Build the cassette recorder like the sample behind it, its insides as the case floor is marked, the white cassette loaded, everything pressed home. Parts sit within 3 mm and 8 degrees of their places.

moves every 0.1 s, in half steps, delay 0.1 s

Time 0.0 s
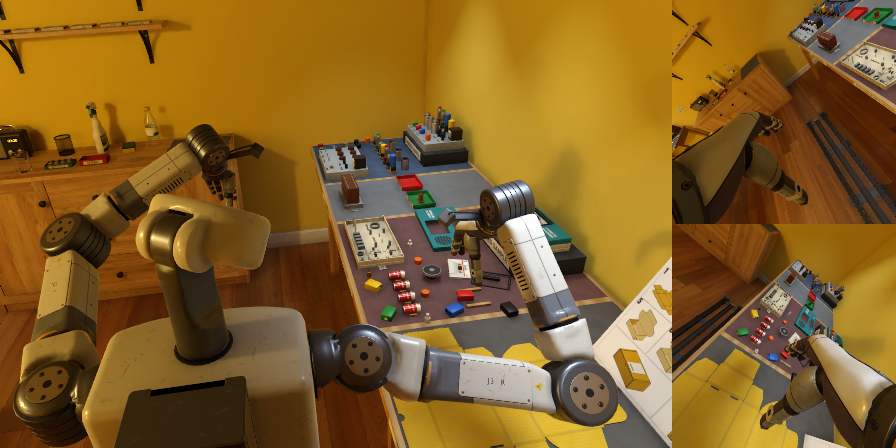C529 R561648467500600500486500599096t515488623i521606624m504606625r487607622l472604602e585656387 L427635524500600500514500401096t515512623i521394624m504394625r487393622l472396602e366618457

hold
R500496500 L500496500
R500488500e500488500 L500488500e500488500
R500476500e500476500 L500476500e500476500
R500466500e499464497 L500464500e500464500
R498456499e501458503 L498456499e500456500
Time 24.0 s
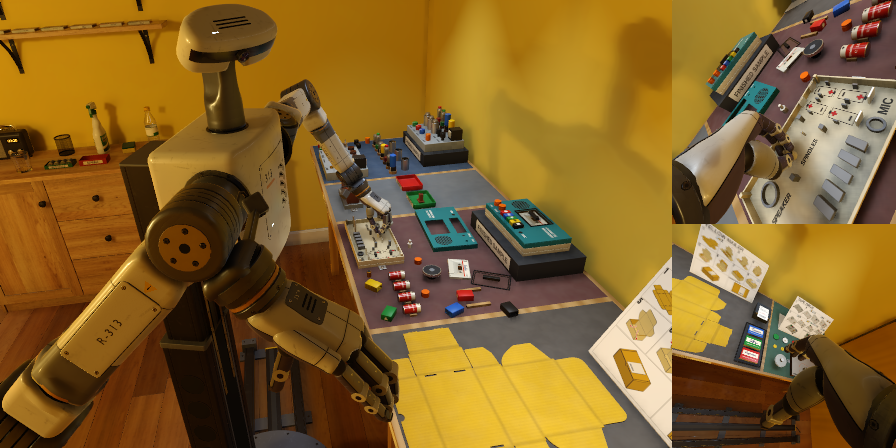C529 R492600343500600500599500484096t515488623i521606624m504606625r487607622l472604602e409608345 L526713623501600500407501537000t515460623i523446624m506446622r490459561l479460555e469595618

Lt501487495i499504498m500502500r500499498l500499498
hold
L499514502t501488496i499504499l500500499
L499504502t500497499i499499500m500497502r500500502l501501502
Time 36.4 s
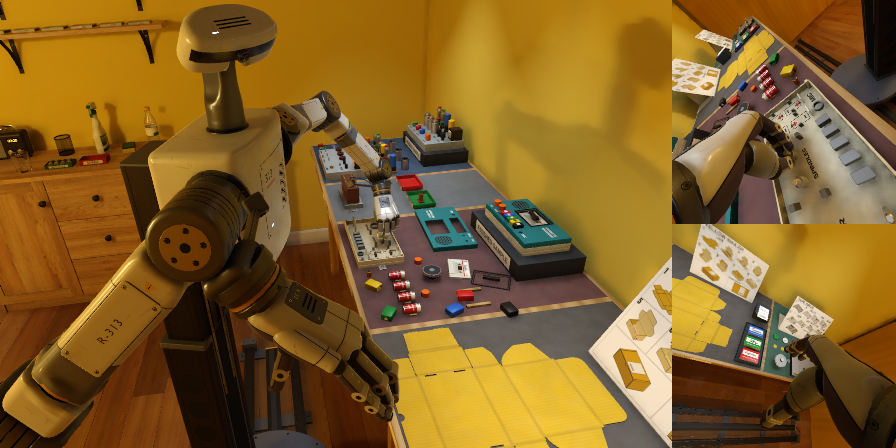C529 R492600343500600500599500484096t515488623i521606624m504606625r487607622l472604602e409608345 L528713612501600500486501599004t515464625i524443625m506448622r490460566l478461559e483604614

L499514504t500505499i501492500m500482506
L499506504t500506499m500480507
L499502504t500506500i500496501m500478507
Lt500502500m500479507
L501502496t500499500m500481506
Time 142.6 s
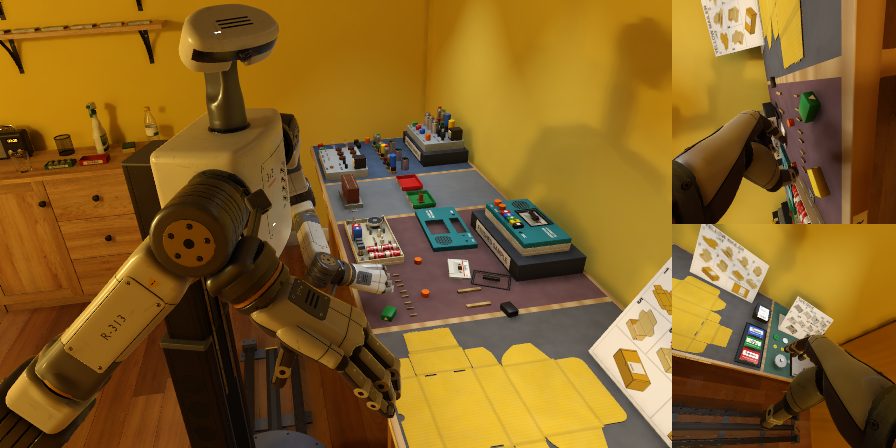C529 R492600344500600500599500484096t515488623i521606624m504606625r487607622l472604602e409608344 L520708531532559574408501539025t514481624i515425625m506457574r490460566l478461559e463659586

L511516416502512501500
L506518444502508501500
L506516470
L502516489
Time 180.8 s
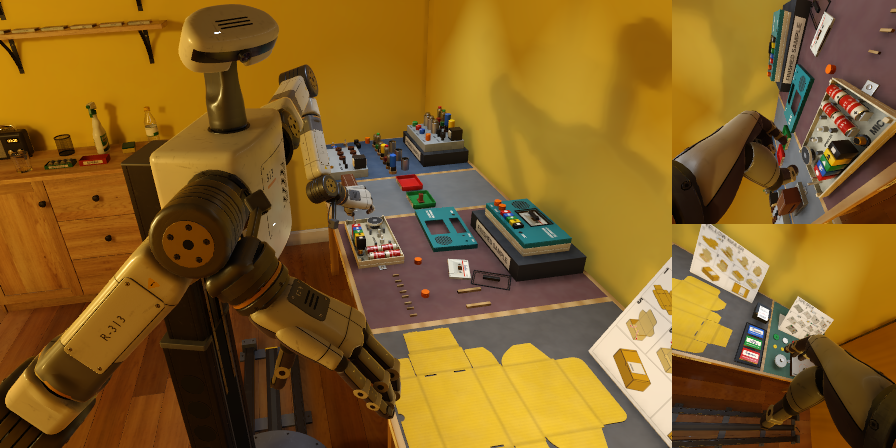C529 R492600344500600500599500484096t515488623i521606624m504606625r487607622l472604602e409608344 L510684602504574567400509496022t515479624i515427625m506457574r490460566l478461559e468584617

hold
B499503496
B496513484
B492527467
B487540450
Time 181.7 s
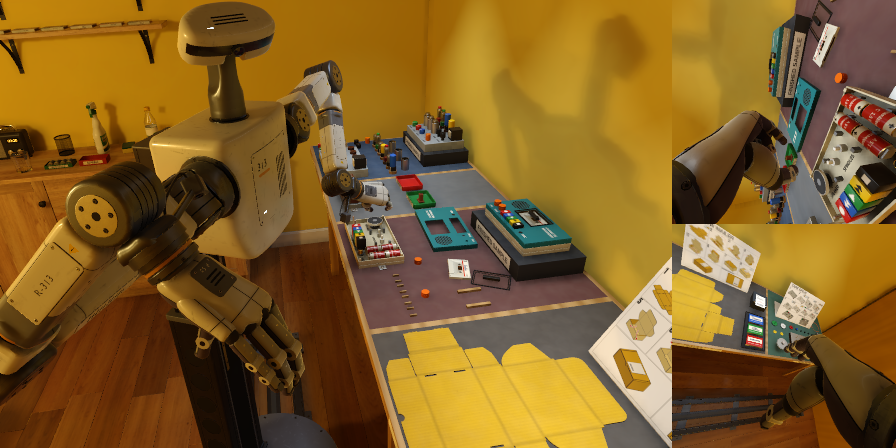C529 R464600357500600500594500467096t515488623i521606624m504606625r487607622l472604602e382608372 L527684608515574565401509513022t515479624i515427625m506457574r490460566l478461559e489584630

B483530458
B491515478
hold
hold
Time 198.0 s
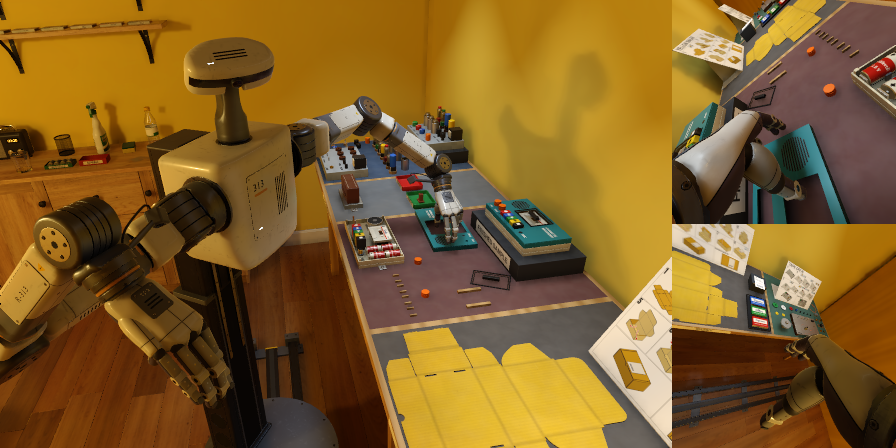C529 R444617368500600500589500455096t515488623i521606624m504606625r487607622l472604602e364625394 L582711611500600499481500598092t515507624i524399625m506400625r490459566l479461560e514614630

L521504497501516498500e531518475
Le511508491
L502500501500502500500
hold
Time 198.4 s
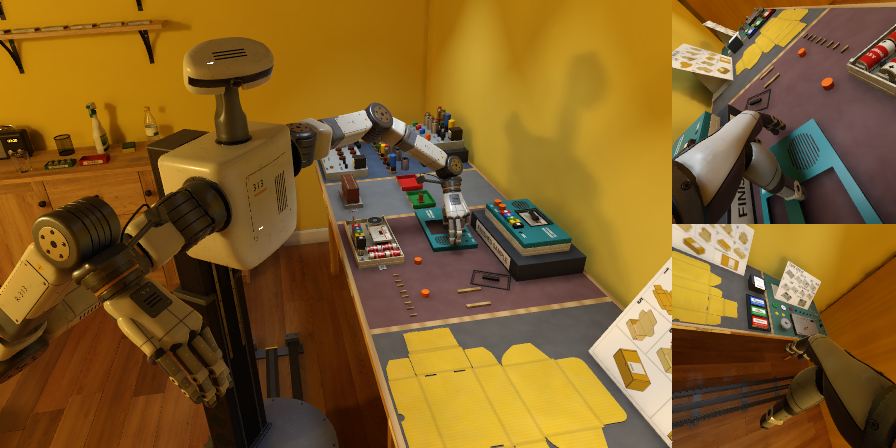C529 R444617368500600500589500455096t515488623i521606624m504606625r487607622l472604602e364625394 L585712610500600500492500600092t515507624i524399625m506400625r490459566l479461560e523617624

hold
L499504502
L499506502
L500512500
L500516500
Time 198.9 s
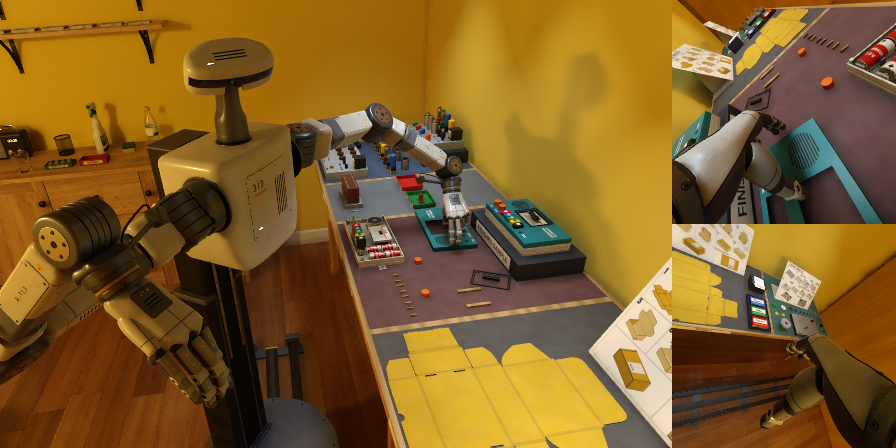C529 R444617368500600500589500455096t515488623i521606624m504606625r487607622l472604602e364625394 L585713610500600500492500600092t515507624i524399625m506400625r490459566l479461560e523618624

L500520500
L500518500
L500514500
L498510499t500494500i500505500m500505500
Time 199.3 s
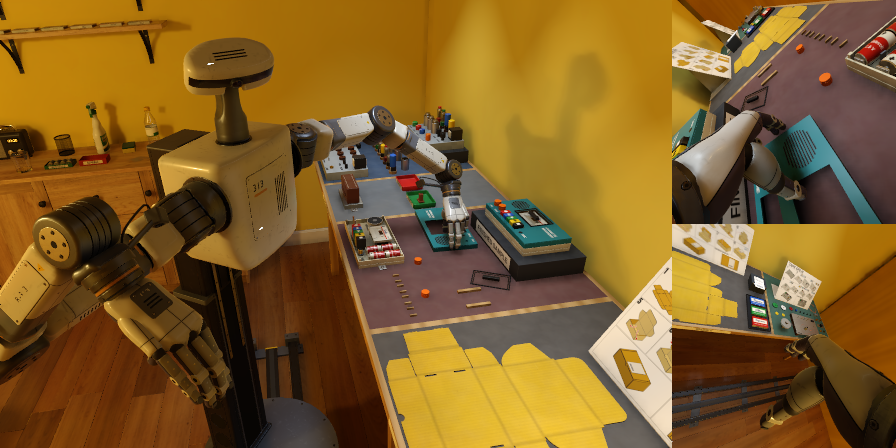C529 R444617368500600500589500455096t515488623i521606624m504606625r487607622l472604602e364625394 L585716610500600500492500600092t515507624i524399625m506400625r490459566l479461560e524619622

hold
Lt500494500i500505500m500505500
Lt500494500i500505500m500505500
Lt500498500i500501500m500501500
Lt500487501i500505501m500505500r500500499l500499499
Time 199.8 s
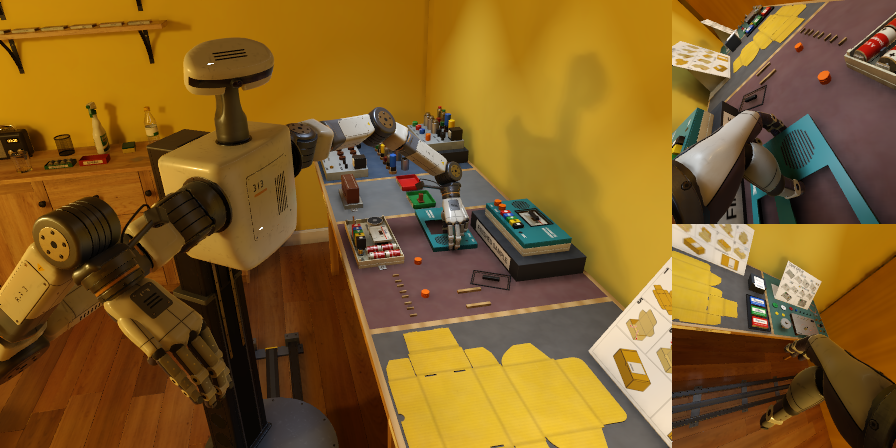C529 R444617368500600500589500455096t515488623i521606624m504606625r487607622l472604602e364625394 L585718610500600500492500600081t515501624i524405625m506405625r490459566l479461560e525620622

Lt501475500i499510501m500510499r500500497l501500497
Lt501467498i499515501m500515499l501500497
L500498500t501469498i499516501r500500497l501500497
L500494500t501469498i499517501m500517499r500500497l501500497
L500486500
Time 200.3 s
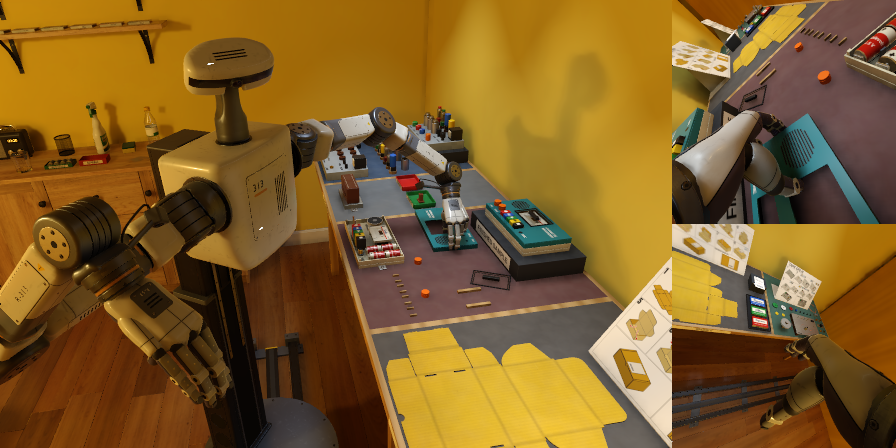C529 R444617368500600500589500455096t515488623i521606624m504606625r487607622l472604602e364625394 L585717610500600500492500600078t515498624i524405625m506405625r490460563l479461557e525620622

L500474500r500500497l500500498
L500462500
L494450501502504501500t502468498m500516499r500499497l500500498
L485446497502510501500
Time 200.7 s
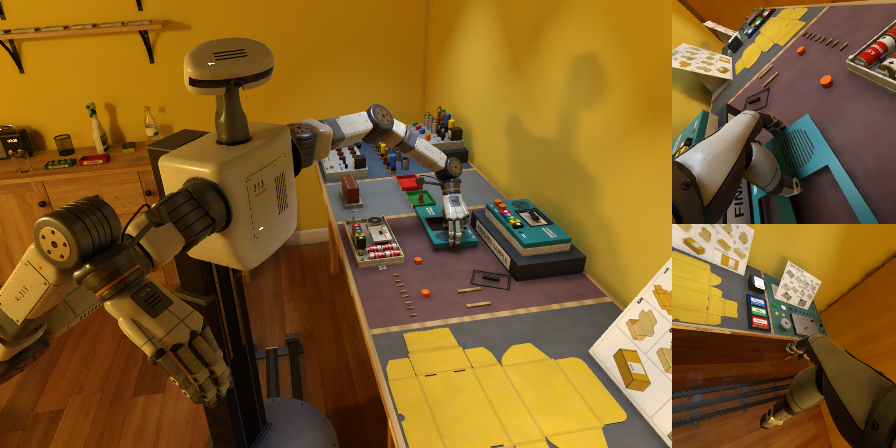C529 R444617368500600500589500455096t515488623i521606624m504606625r487607622l472604602e364625394 L585714610500600499492501600078t515499624i524406626m506406625r490460560l479461554e523618624

L466452497500522500500
L445462497500536500500r500499498l500499499
L416476499500552500500
L397486503502566501500
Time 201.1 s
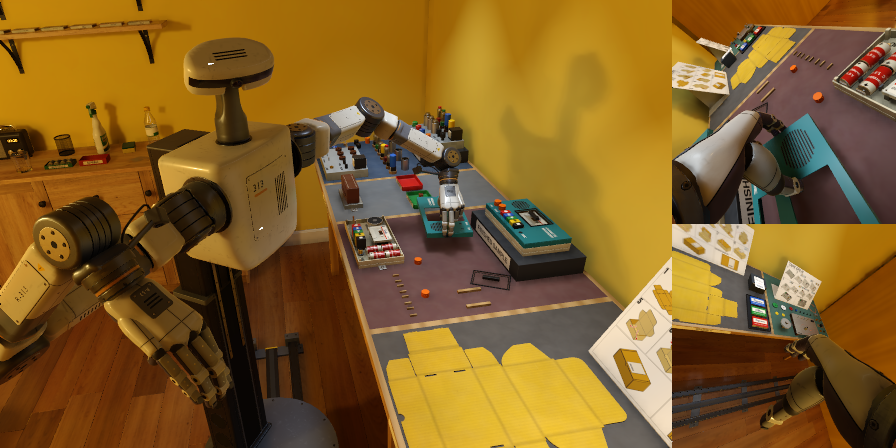C529 R444617368500600500589500455096t515488623i521606624m504606625r487607622l472604602e364625394 L580704610500600500503500600078t515499624i524406626m506406625r490459558l479461553e515614630

L387492511502574501500r500499499l500499499
L387494518500578500500
L391494526500578500500
L394494533501580503500
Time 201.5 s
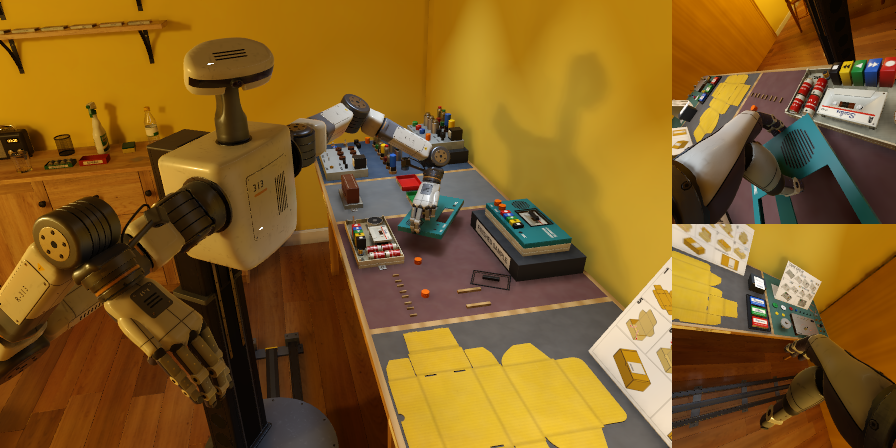C529 R444617368500600500589500455096t515488623i521606624m504606625r487607622l472604602e364625394 L557701612501600500552500585078t515499624i524406626m506406625r490458556l478459551e505612636

L402494538501580503500
L412496542501580503500
L418496547502580501500
L429496549500580500500e454490515
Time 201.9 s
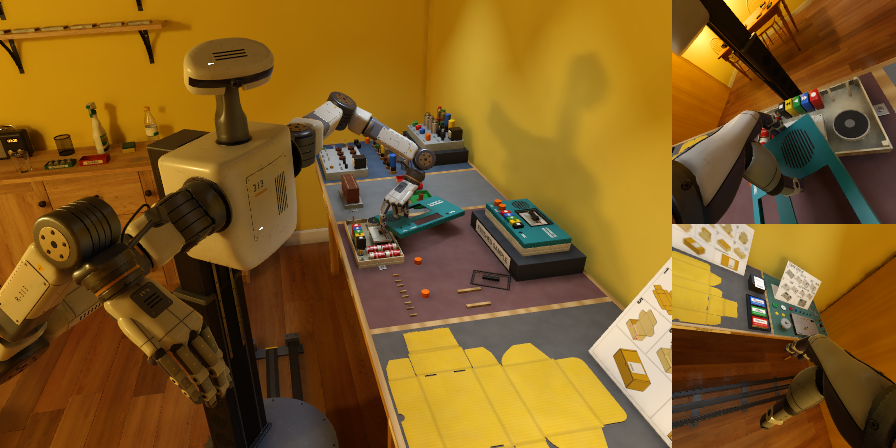C529 R444617368500600500589500455096t515488623i521606624m504606625r487607622l472604602e364625394 L540700618500600500586500551078t515499624i524406626m506406625r490458556l478459551e495611640

L438494550500580500500e453492512
L446494548502578501500e452490511
L454496547502580501500
L466496544502580501500
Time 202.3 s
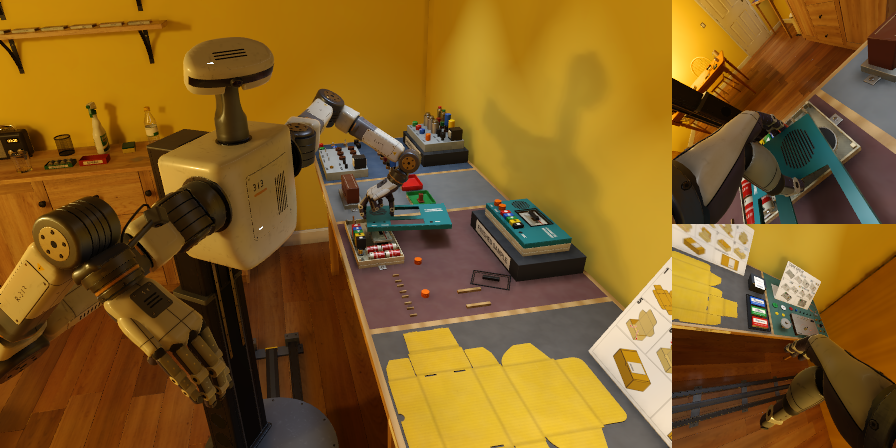C529 R444617368500600500589500455096t515488623i521606624m504606625r487607622l472604602e364625394 L525699629501600500600499491078t515499624i524406626m506406625r490458556l478459551e485609643

L475494541500578500500
L481494535500578500500e456478504
L487494530500578500500e455478503
L494496523500578500500e461476501
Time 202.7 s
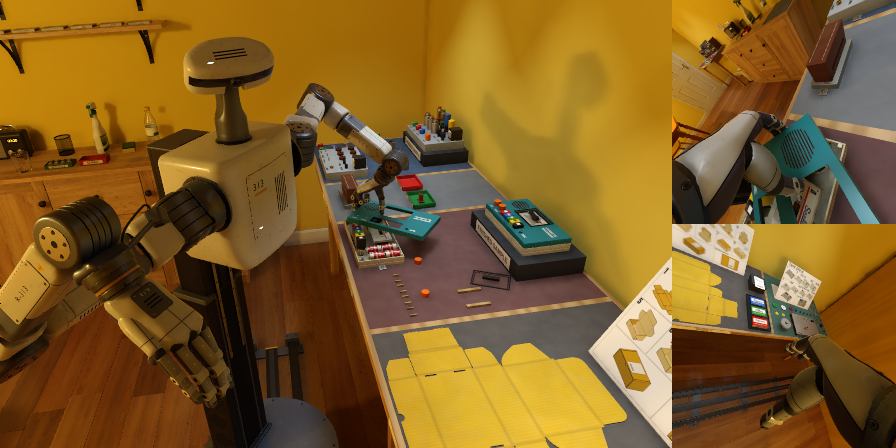C529 R444617368500600500589500455096t515488623i521606624m504606625r487607622l472604602e364625394 L519698637500600500580500440078t515499624i524406626m506406625r490458556l478459551e477604644

L500496514500576500500e468474498
L503498507500572500500e471474497
L504502501501562498500
L504508498501548498500
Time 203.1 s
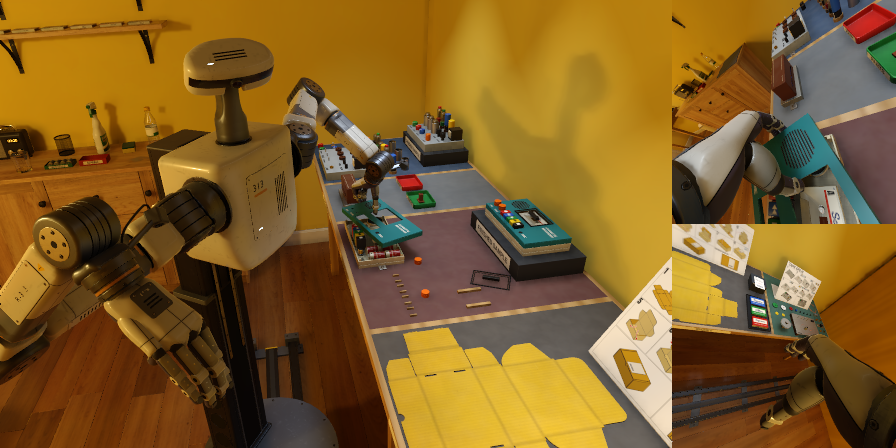C529 R444617368500600500589500455096t515488623i521606624m504606625r487607622l472604602e365625394 L519698641499600500544500410078t515499624i524406626m506406625r490458556l478459551e470599644

L502518497498530499500
L502524497498516499500
L501524498
L500520500
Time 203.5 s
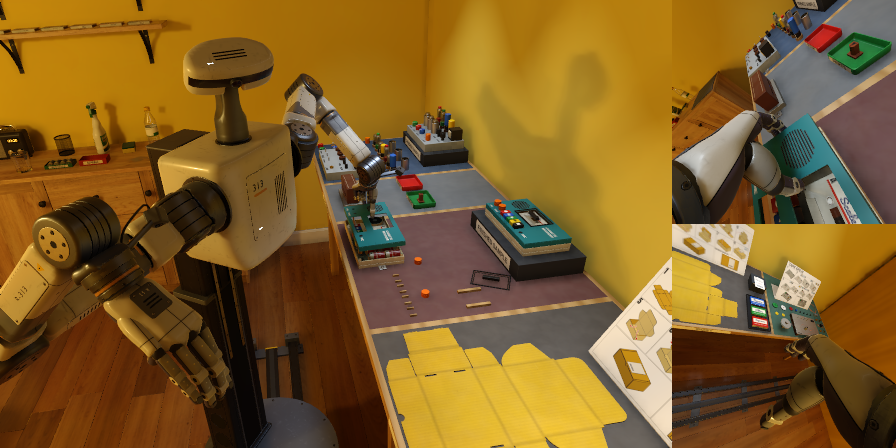C529 R444617368500600500589500455096t515488623i521606624m504606625r487607622l472604602e364625394 L519701640500600500514500401078t515499624i524406626m506406625r490458556l478459551e470597643

L500514500
L500508500
L500504500
hold
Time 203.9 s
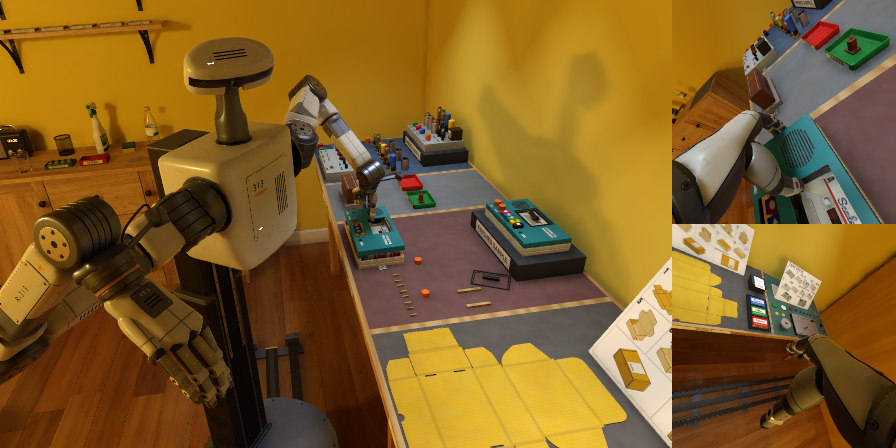C529 R444617368500600500589500455096t515488623i521606624m504606625r487607622l472604602e364625394 L520704640500600500514500401078t515499624i524406626m506406625r490458556l478459551e472598643

L500500500497500501500
hold
hold
hold
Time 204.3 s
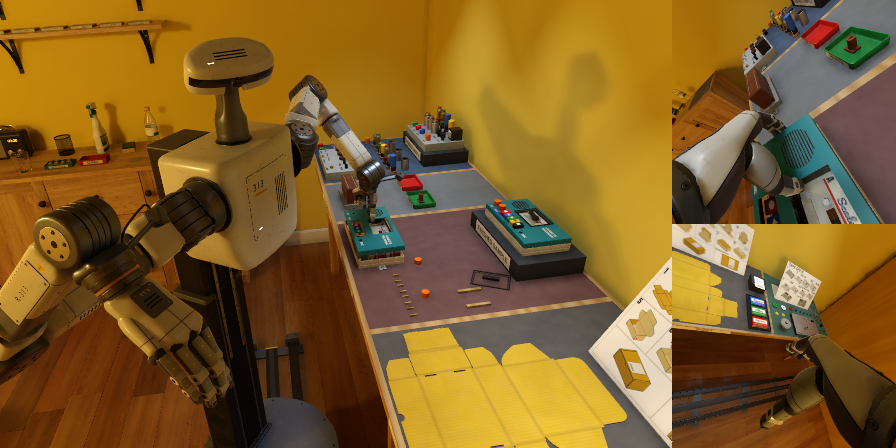C529 R444617368500600500589500455096t515488623i521606624m504606625r487607622l472604602e364625394 L520705640500600500514500401078t515499625i524406626m506406625r490458556l478459551e472598643

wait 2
L498502499499500502500
L498504499
L498506499
L500508500497500501500e503508499
L500510500e503512499
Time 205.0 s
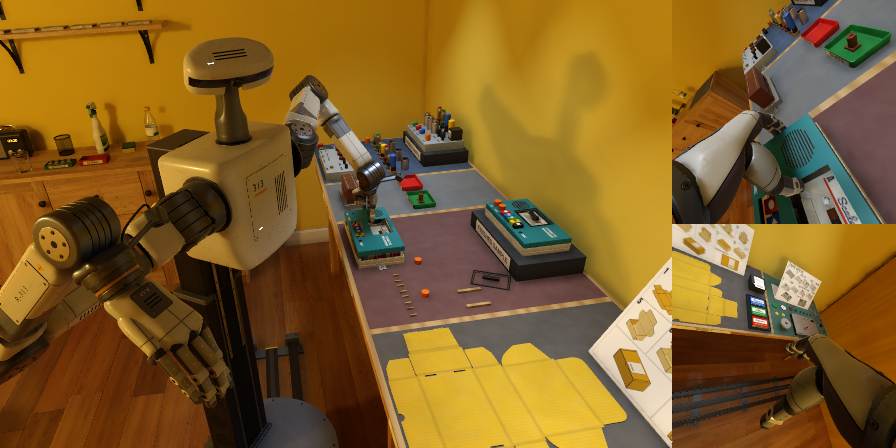C529 R444617368500600500589500455096t515488623i521606624m504606625r487607622l472604602e364625394 L519705640499600500514500401078t515499624i524406626m506406625r490458556l478459551e473598643

L500512500
L500510500
L500508500
L500508500
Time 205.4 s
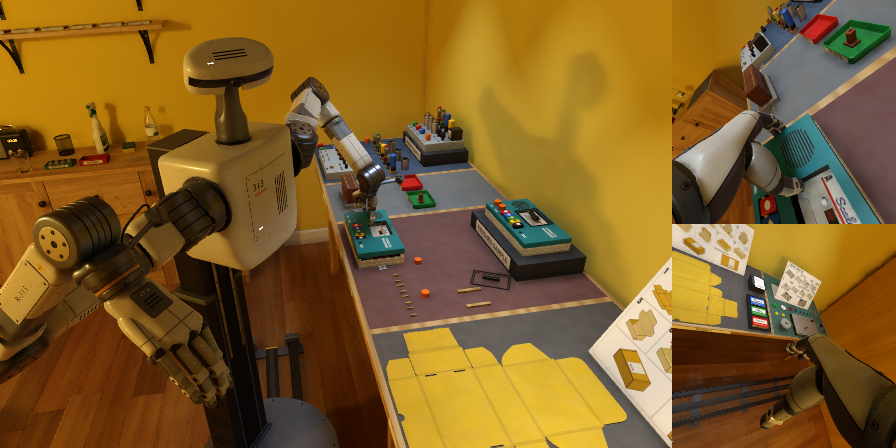C529 R444617368500600500589500455096t515488623i521606624m504606625r487607622l472604602e364625394 L519708640499600499514499401078t515499624i524406626m506406625r490458556l478459551e474600644

hold
L500502500
hold
hold
L500500500500500500500t500484500i500508501m500508500
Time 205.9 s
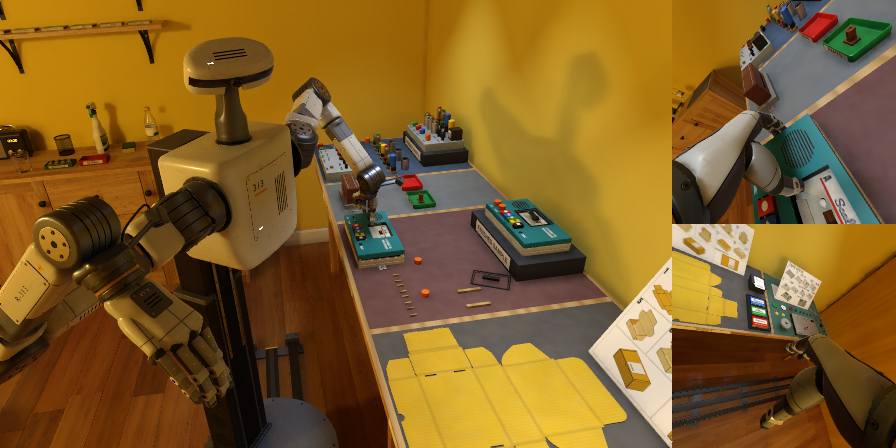C529 R444617368500600500589500455096t515488623i521606624m504606625r487607622l472604602e364625394 L519709640499600499514499401078t515499625i524406626m506406625r490458556l478459551e475600643

Lt499500500i500500501m500501500
Lt500502500i500498500m500498500
L500500500t500504500i500496500m500496500
hold
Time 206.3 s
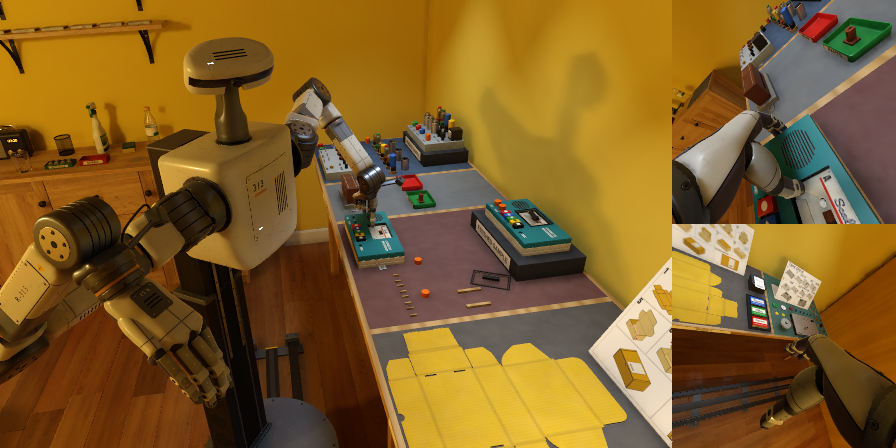C529 R444617368500600500589500455096t515488623i521606624m504606625r487607622l472604602e364625394 L519709640499600499514499401083t515502624i524404626m506404625r490458556l478459551e475600643

Lt500502500i500499500m500499500
Lr500502503l501502502
Lr500502506l501502505
L500498500
L500494500
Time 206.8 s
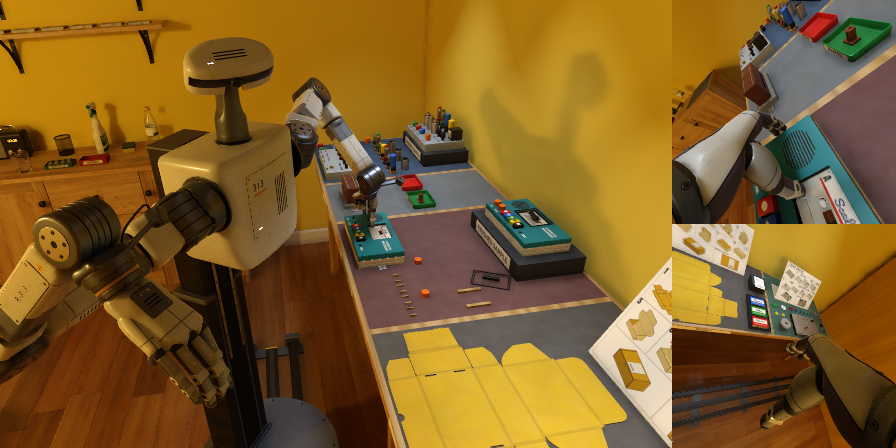C529 R444617368500600500589500455096t515488623i521606624m504606625r487607622l472604602e364625394 L519709640499600499514499401087t515504624i524402626m506402625r490459559l479461553e475600643

L498486499r500500502l500500502
L499478497r500500502
L495476489506500502500r500500502l500500502
L489478476513500502500r500500502
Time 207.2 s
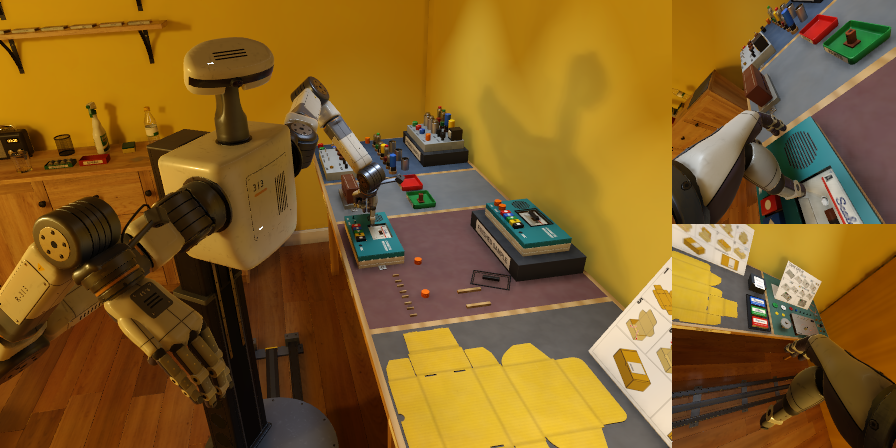C529 R444617368500600500589500455096t515488623i521606624m504606625r487607622l472604602e364625394 L519707640499600499514499401087t515504624i524402626m506402625r490460563l479461557e473599643

L482488459521500502500r500500502l500500502
L476496446525500502500e555528496
L478504447525500502500e569534493
L486508460519500501500e570526489
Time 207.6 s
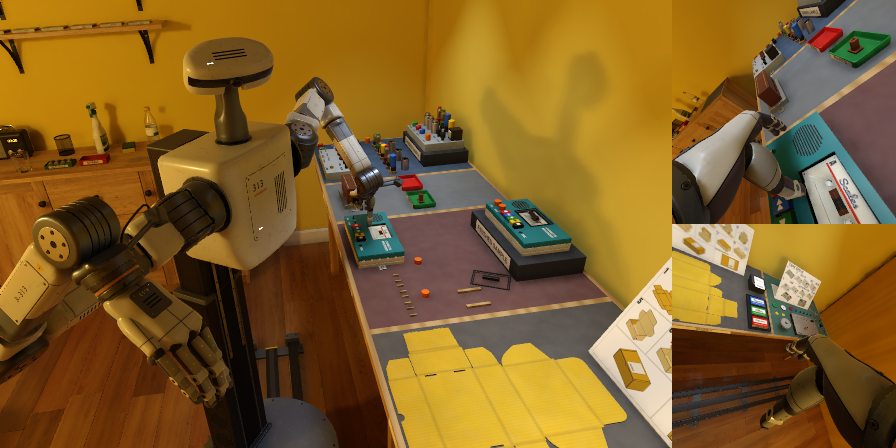C529 R444617368500600500589500455096t515488623i521606624m504606625r487607622l472604602e364625394 L516704633498599511514512402087t515504624i524402626m506402625r490460565l478461559e479601643

L489514476511500502500e558514488
L495518489e541510489
L498520499
L499528502
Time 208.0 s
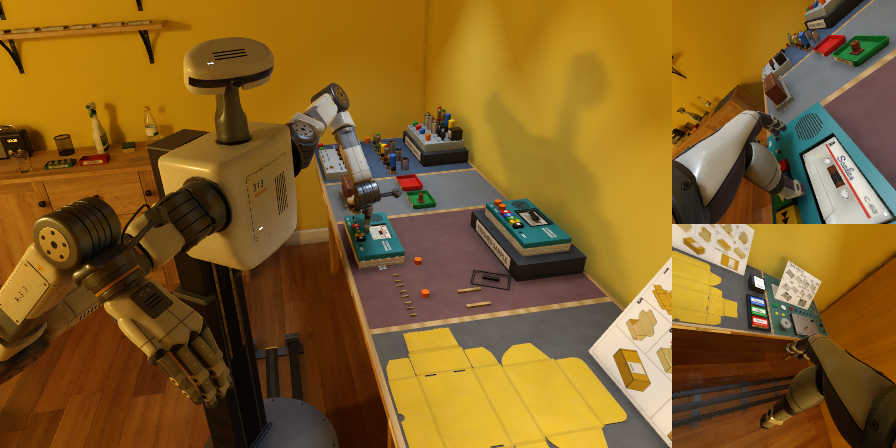C529 R444617368500600500589500455096t515488623i521606624m504606625r487607622l472604602e364625394 L514705628498598520514520403086t515503624i524402626m506402625r490460566l478461559e490604641

L501530503502500501500t499502500
L501532503
Lt498504500
Lt498505499
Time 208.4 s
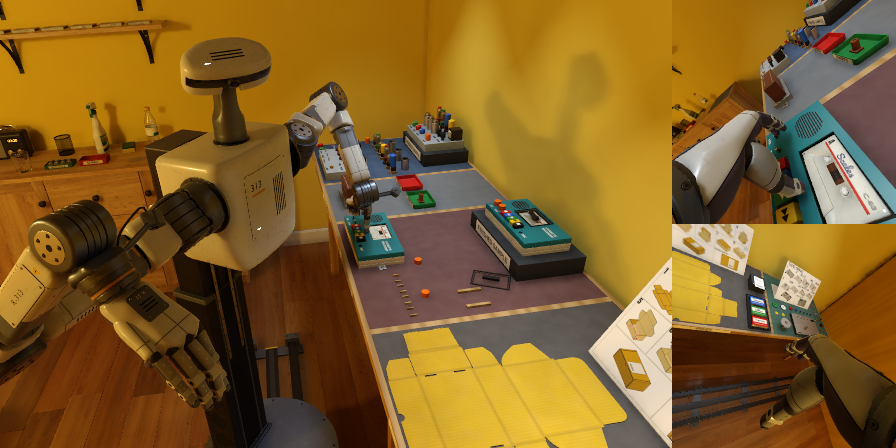C529 R443618367500600500589500455096t515488623i521606624m504606625r487607622l472604602e364625394 L513706627500598518515517403084t516501625i524402626m506402625r490460566l478461559e489604641

Lt497507499
Lt497507498
Lt497508498
hold
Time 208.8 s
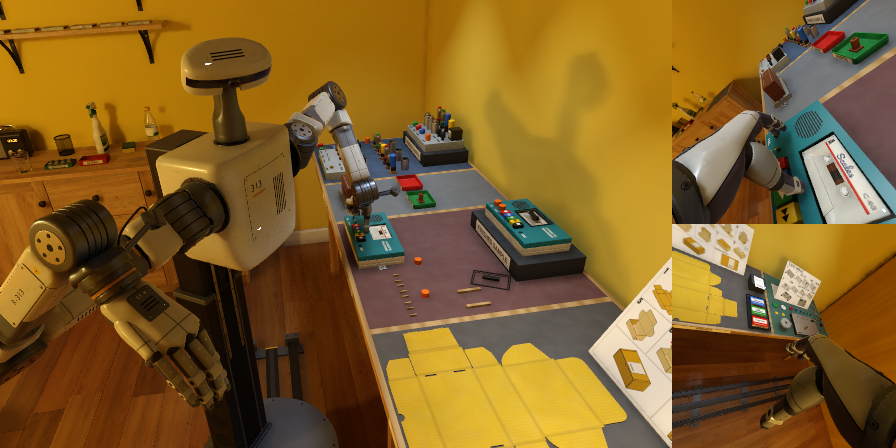C529 R443618367500600500589500455096t515488623i521606624m504606625r487607622l472604602e364625394 L513706627500599516515516402084t516501625i524402626m506402625r490460566l478461559e488603642

L502528504t497508498
L501522503t497509498
L501512503t497509498
L502502501510500507500t497509498
L507490497508498506500t496509498
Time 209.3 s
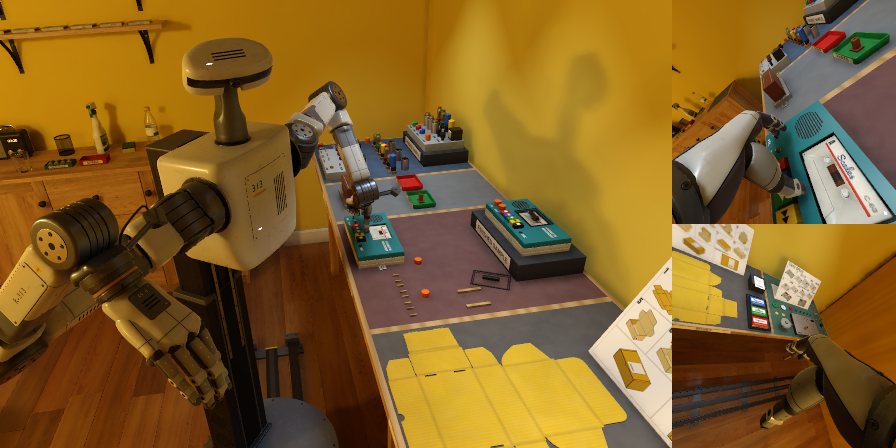C529 R443617368500600500589500455096t515488623i521606624m504606625r487607622l472604602e364625394 L513706628499599517515517403086t516504625i524402626m506402625r490460566l478461559e488603642

L512478489507492504500t498497500i500504500m500506500
L529476478503478502500t501485501i500510500m500512500
L547484466500462500500t502485501i500510499m500512500
L569498450497446498500t502489500i500509499m500512500
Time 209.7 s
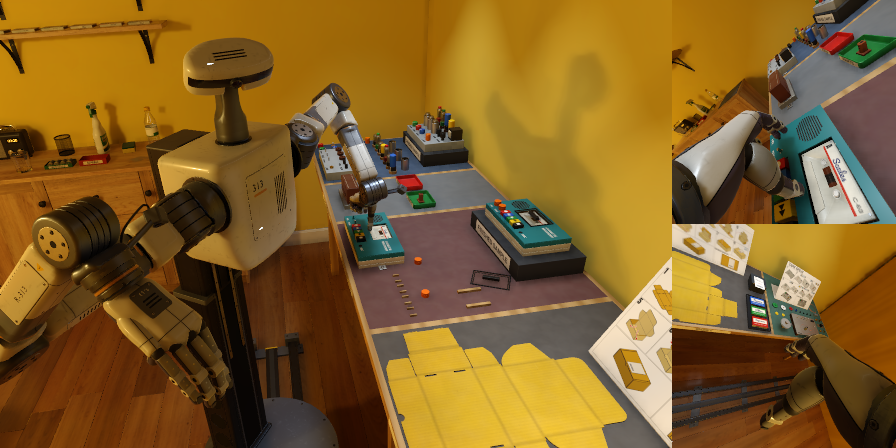C529 R443617368500600500589500455096t515488623i521606624m504606625r487607622l472604602e365625393 L517702625495598519524520405074t514499624i524410626m506411625r490460566l478461559e491605641

L587508438497434498500t501489500i500511500m500512500
L595512429495426497500t500488500i500513500m500512500
L598512426495422497500t500489500i500512500m500512500
L596512425493420496500t500490500i500512500m500507500
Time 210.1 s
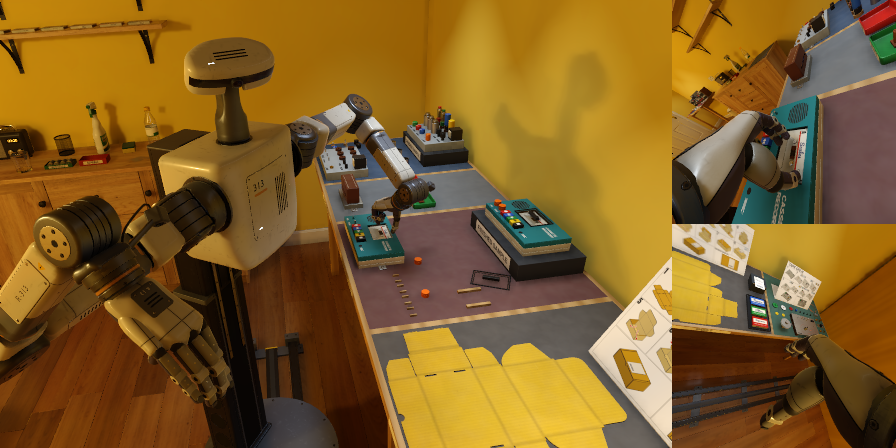C529 R444617368500600500589500455096t515488623i521606624m504606625r487607622l472604602e364625394 L534703612490599513565516426045t515485624i524424625m506426625r490460566l478461559e507613634

L596512425494420494500t500490500i500505500m500505500e579520442
L596512425496420495500t500491500i500505500m500504500
L597512427497422493500t501495499i499504499m500505499
L595514426497422493500t500498500i500502500m500501500
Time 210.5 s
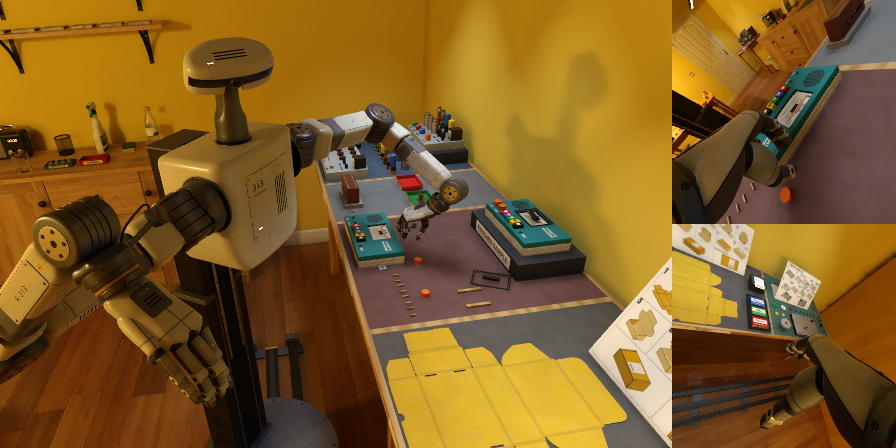C529 R444617368500600500589500455096t515488623i521606624m504606625r487607622l472604602e364625394 L551705598488599505593513465027t515475625i524432625m506433625r490460566l478461559e524618622

L594514428498420492500t501492498i499504499m500504499l501500499
L595514426500420493500t500501500i500499500m500499500l501500500
L597514427501420491500t500501500
L594516428503422492500
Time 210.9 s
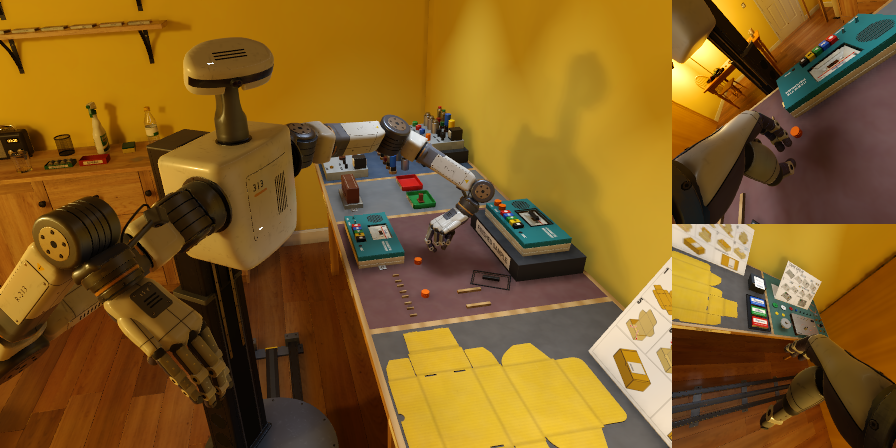C529 R444617368500600500589500455096t515488623i521606624m504606625r487607622l472604602e364625394 L571707583491600499598509520018t516469623i523436625m506436625r490460566l479461559e535623610

L594516428503422492500
L595514426504420493500
L593514430504422493500
L582512439503432495500
